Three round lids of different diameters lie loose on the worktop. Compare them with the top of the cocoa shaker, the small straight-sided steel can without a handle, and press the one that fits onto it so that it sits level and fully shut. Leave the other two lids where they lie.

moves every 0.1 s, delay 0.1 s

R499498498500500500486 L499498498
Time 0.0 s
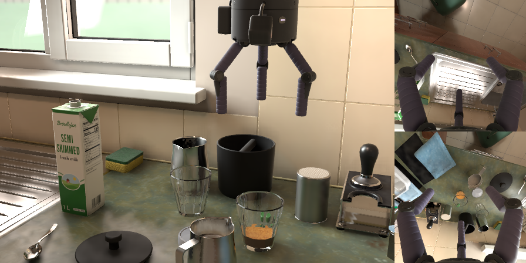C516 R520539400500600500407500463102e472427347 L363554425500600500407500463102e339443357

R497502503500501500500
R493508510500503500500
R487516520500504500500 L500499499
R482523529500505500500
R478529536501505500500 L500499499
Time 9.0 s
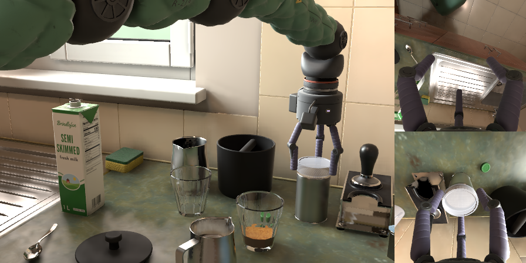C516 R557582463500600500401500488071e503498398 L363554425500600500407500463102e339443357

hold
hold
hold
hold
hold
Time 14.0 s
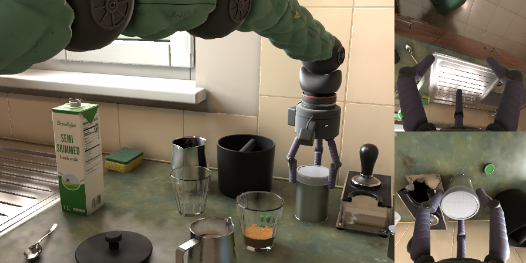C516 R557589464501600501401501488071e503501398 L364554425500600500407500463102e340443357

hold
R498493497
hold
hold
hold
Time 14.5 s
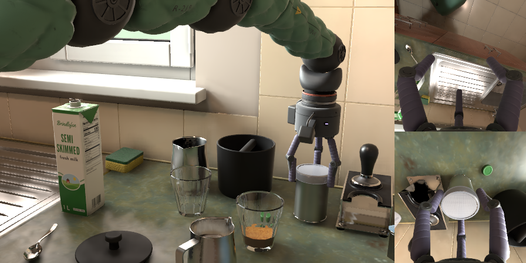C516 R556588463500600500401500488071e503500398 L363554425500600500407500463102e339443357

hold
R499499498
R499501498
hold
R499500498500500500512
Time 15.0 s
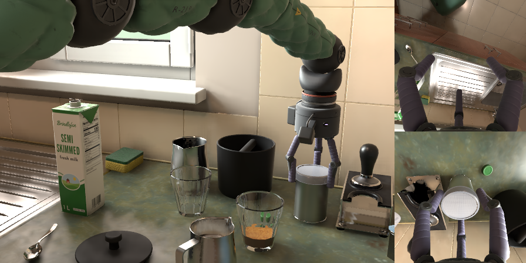C516 R556589463500600500401500488071e503501398 L363554425500600500407500463102e339443357

hold
hold
hold
hold
hold
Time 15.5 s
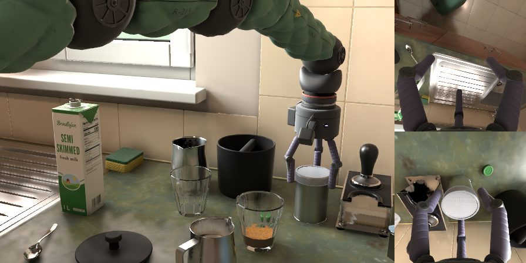C516 R556589463500600500401500488083e503501398 L364554425500600500407500463102e339443357

R498496498
R498488498
R498478498
R499463497
R498452496500500500519
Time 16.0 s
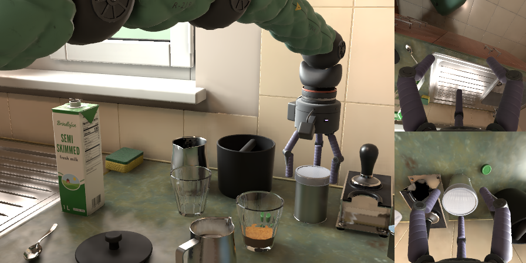C516 R556584463500600500401500488083e503497398 L364554425500600500407500463102e339443357

R494444492
R488443485
R481450477500500500500
R476461471
R476474472
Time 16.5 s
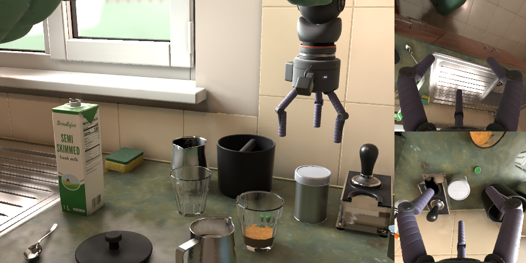C516 R551563457500600500401500488102e499474391 L363554425500600500407500463102e339443357

R480484477500500500500
R487491486
hold
hold
hold
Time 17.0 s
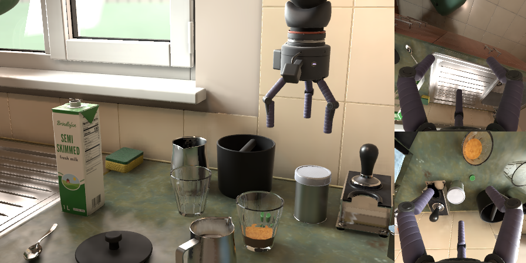C516 R546559452500600500401500488102e497465386 L364554425500600500407500463102e339443357

R499498498
hold
hold
hold
hold
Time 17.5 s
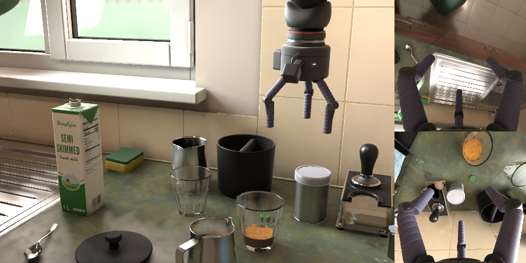C516 R546559451500600500401500488102e497465386 L363554425500600500407500463102e339443357

hold
hold
hold
hold
hold
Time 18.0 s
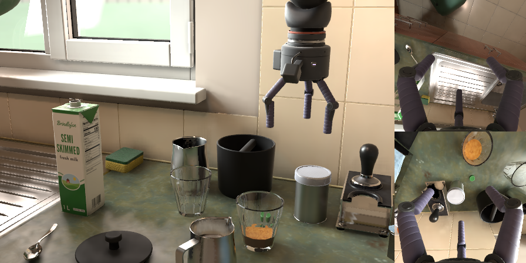C516 R546559452500600500401500488102e497465386 L364554425500600500407500463102e339443357

hold
hold
hold
hold
hold
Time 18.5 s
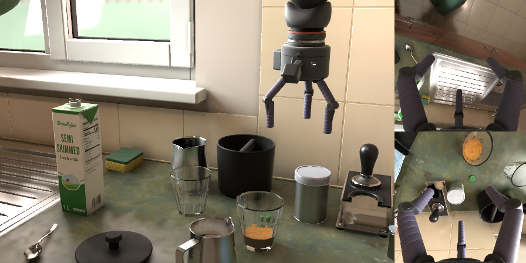C516 R546559452500600500401500488102e497465386 L364554425500600500407500463102e339443357

done
